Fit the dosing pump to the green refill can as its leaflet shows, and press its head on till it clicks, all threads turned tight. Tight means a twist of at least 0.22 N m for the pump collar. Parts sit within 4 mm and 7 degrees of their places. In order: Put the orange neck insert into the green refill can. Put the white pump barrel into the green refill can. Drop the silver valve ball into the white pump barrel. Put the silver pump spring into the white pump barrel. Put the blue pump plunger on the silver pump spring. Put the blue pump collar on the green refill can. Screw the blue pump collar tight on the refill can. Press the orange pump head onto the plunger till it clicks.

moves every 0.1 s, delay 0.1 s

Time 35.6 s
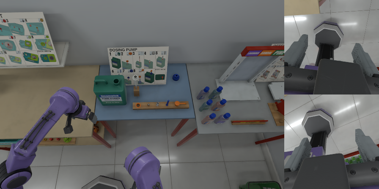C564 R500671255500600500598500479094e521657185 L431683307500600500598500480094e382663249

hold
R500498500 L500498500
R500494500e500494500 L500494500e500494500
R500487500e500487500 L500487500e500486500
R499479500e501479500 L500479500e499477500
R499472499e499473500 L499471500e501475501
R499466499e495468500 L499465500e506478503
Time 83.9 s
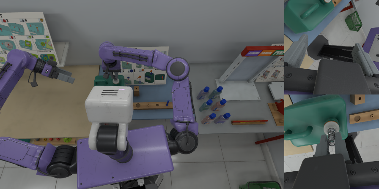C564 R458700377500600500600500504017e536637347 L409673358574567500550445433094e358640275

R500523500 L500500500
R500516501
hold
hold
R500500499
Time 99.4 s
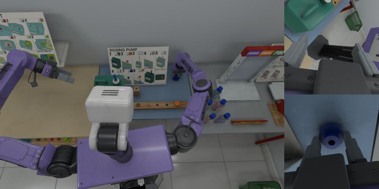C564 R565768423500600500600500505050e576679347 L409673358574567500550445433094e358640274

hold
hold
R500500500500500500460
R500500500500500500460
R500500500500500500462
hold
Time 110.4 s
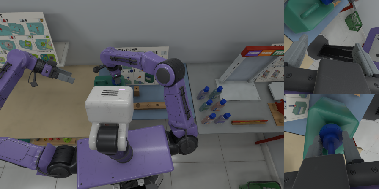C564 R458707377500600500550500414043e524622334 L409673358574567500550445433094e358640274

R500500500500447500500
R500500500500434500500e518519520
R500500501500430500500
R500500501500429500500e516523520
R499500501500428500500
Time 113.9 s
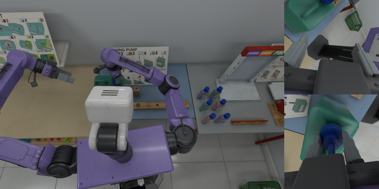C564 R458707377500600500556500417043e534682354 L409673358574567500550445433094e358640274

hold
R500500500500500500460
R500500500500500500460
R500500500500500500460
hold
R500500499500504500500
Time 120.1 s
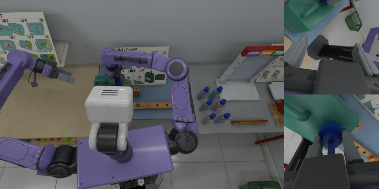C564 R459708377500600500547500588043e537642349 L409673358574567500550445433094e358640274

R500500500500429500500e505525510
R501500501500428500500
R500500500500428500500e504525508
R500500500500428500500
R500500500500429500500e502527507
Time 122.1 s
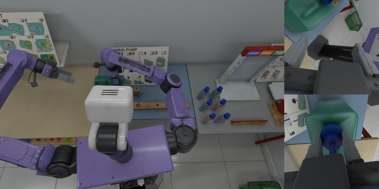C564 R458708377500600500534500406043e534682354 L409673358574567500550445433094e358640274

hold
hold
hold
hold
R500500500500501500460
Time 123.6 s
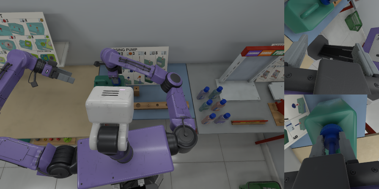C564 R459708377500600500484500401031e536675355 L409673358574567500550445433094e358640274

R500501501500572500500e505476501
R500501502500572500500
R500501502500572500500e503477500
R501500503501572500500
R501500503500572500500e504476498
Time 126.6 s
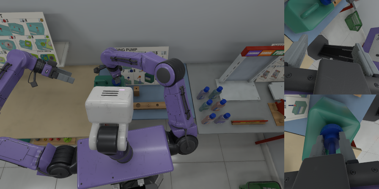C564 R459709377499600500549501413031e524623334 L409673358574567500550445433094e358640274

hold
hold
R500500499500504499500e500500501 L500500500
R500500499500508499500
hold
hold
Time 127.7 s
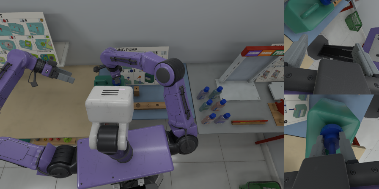C564 R459709377500600500541500409031e524622334 L409673358574567500550445433094e358640274

hold
hold
hold
R499500499500503500523
hold
R500500499500502500500
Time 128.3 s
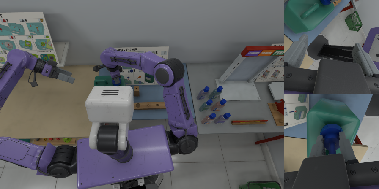C564 R458709377500600500537500407051e523622334 L409673358574567500550445433094e358640274

R500500500
R501499500
R501489500
R500476500
R500457500
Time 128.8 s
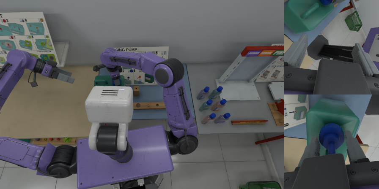C564 R458707377500600500536500407054e524621333 L409673358574567500550445433094e358640274

R503446500500498500500e511487489
R520449500500488500500e526486492
R540463500500475500500e544488497
R558481501500463500500e560493502
R568495501499455500500e569500505
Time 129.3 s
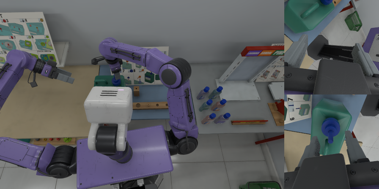C564 R465690377500600501549501413054e535615330 L408673358574567500550445433094e358640274

R572507500499451499500e573508506
R572515498500449499500e573516504
R570523496500449499500e572523503
R567529494500449499500e570529501
R565535493500449499500e566535499
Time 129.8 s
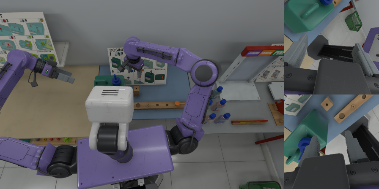C564 R493693377499600500593501462054e565621332 L409673358574567500550445433094e358640274

R563539491500448499500e563540496
R561542491500448499500e560544492
R560543490500448499500e557547488
R559544490500449499500e554550483
R559544490500449499500e550551478
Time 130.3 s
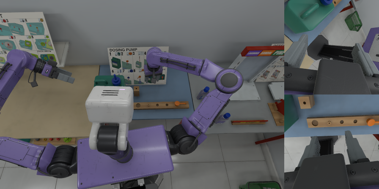C564 R518709375500600500595500532054e589639329 L409673358574567500550445433094e358640274

R560544490500449499500e546552473
R560544490500449499500e541551468
R560544490500449499500e537550463
R559545489500449499500e532551460
R557546488500449499500
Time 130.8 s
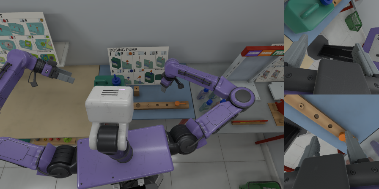C564 R541726372500600500552500585054e606659316 L409673358574567500550445433094e358640274

R554548486500451499500
R545551483500461499500
R534552480500474499500
R521545480500486499500
R511535483
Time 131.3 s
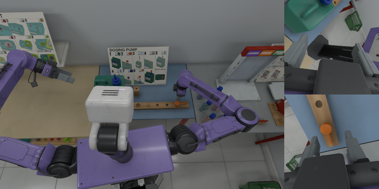C564 R560745366500600500499500600054e613673302 L409673358574567500550445433094e358640274

R504521489
hold
hold
hold
hold
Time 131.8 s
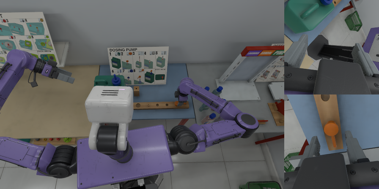C564 R562752362500600500496500600054e613675300 L409673358574567500550445433094e358640274

R499508500
R499517500
R498526500
R498529501500499500500
R499527500
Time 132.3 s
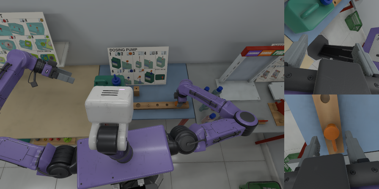C564 R561759362500600500496500600054e612673304 L409673358574567500550445433094e358640274

R499522500
R500514499
hold
hold
hold
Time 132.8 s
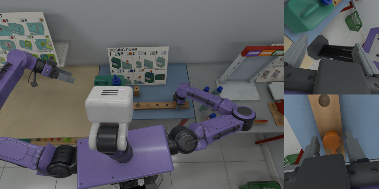C564 R561764362500600500495500600054e611672307 L409673358574567500550445433094e358640274

hold
R499500500500500500460
R500500500500500500460
R500500500500500500460
R500500500500500500490
R500495500500500500490
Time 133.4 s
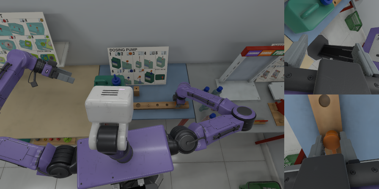C564 R561764362500600500495500600034e611672307 L409673358574567500550445433094e358640274

R500487500500500500490
R499476504
R498466511
R493457518500502500500
R485449523500506500500
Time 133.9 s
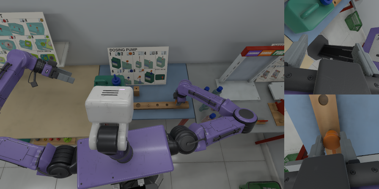C564 R560755365500600500496500600034e612672305 L409673358574567500550445433094e358640274

R474445522500511500500
R463445518500518500500
R454447512500522500500
R449449509500525500500
R447450507499526501500
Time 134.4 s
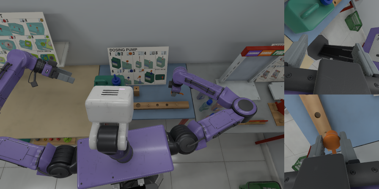C564 R546734372501600501519499598034e607660316 L409673358574567500550445433094e358640274

R447450507499526501500
R447451507499526501500
R447451507500526501500e464457525
R446451506500526501500e461458522
R446450506500527500500e459459518
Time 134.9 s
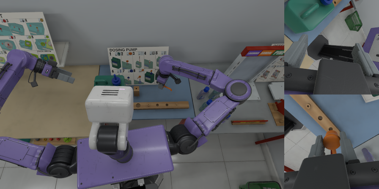C564 R525714374500600500553500585034e593643328 L409673358574567500550445433094e358640274

R447450506500526500500
R447450507500526500500
R446452507500526501500
R445453506500526501500e448465505
R442457505500526501500e445470504
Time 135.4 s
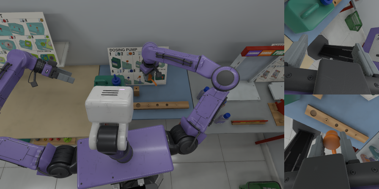C564 R503694377501600500580500560034e573626332 L409673358574567500550445433094e358640274

R439462504500526500500e442474504
R435470503500526500500e437479503
R432479502501526500500e435484503
R430487501501526501500e434491502
R430494499501525501500e434497501
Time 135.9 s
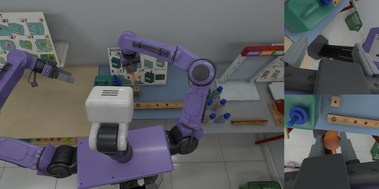C564 R478682377501600500596499528034e548618333 L409673358574567500550445433094e358640274

R438500499500522501500e441502500
R450507498500518501500e453505501
R466512499500512501500
R482517500
R493516501
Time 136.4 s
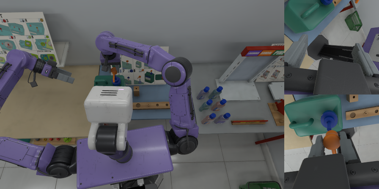C564 R458685376500600499600500504034e529619333 L409673358574567500550445433094e358640274

R499511501
hold
hold
hold
hold
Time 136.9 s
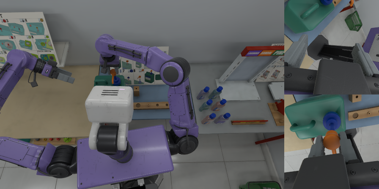C564 R458687377500600500600500504034e529620334 L409673358574567500550445433094e358640274

R502503501
R502506502
R502509502
R501510502
R501511501
R500512500
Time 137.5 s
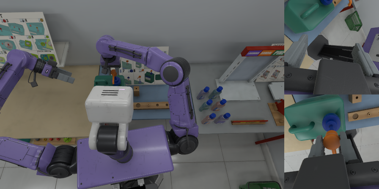C564 R458690377500600500600500504034e529621335 L409673358574567500550445433094e358640274

R500513500
R500514500
R501513500
R501511500
R500505501
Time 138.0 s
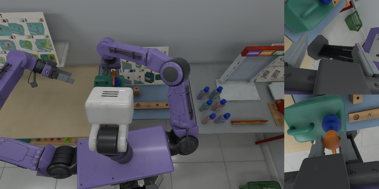C564 R458693377500600500600500504034e529621335 L409673357574567500550445433094e358640274

R500501501
R500500501
hold
hold
hold
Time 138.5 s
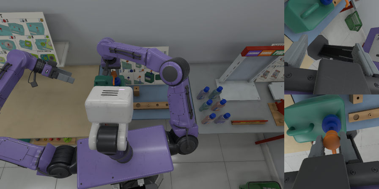C564 R458693377500600499600500504034e529621335 L409673358574567500550445433094e358640274

R501500500501500500531
hold
hold
R500500500
R500498500
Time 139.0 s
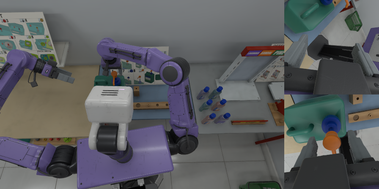C564 R458693377500600500600500504065e529621335 L409673358574567500550445433094e358640274

R500489499
R500477499e502497497
R502462498
R506451495
R518450486
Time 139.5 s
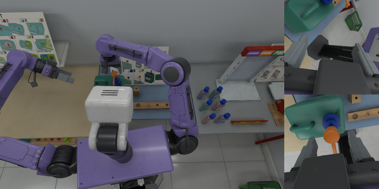C564 R459683377500600500600500504065e530619333 L409673358574567500550445433094e358640274

R530457475
R540467467e544477477
R542476465
R537483471
R527489478
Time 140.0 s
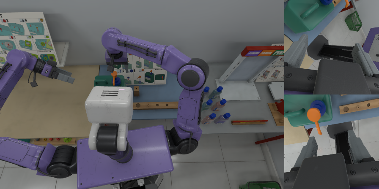C564 R472669366499600501600501504065e545610324 L409673358574567500550445433094e358640274

R516494487
hold
hold
hold
hold
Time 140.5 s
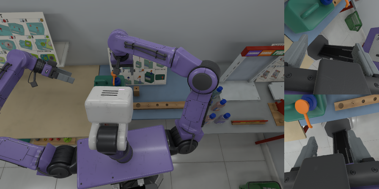C564 R476668363500600500600500504065e549609321 L409673358574567500550445433094e358640274

hold
hold
hold
hold
hold
hold
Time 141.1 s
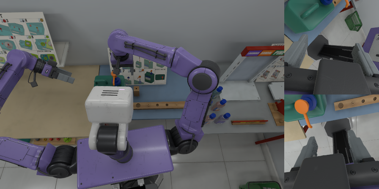C564 R476668363500600500600500504065e549609321 L409673358574567500550445433094e358640274

hold
hold
hold
hold
hold
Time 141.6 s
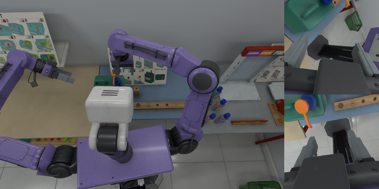C564 R476668363500600500600500504065e549609321 L409673358574567500550445433094e358640274

done
